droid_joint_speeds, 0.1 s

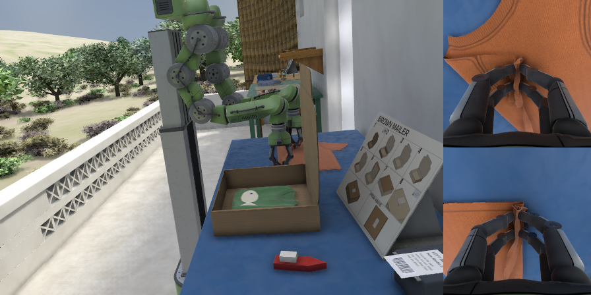R joints 4 -39 51 84 140 118 -43, 351 -217 24, 0 0 -100, -100 0 0, 2, tips 19 -10 146, 18 8 146, -18 8 146, -18 -9 146. L joints -18 -3 15 91 46 -128 -146, 429 81 22, 0 0 -100, 86 -51 0, 1, tips 19 9 145, 18 -8 145, -18 -9 146, -18 9 146. Torso joints 781. Base. Camera 337 -1742 544, -14 95 -26, 99 12 -12

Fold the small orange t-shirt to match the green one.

[0.02, 0.07, -0.01, -0.06, 0.01, -0.01, -0.01, 0.69, 0.000, -0.027, -0.002, 0.000, 0.036, -0.005, 0.000, 0.035, -0.004, 0.000, -0.035, -0.003, -0.03, 0.07, 0.00, -0.06, 0.00, 0.00, 0.03, 0.68, -0.003, 0.031, -0.003, 0.000, -0.026, -0.008, 0.000, -0.030, -0.014, 0.000, 0.031, -0.014, 0.000, 0.000, 0.000, 0.00]
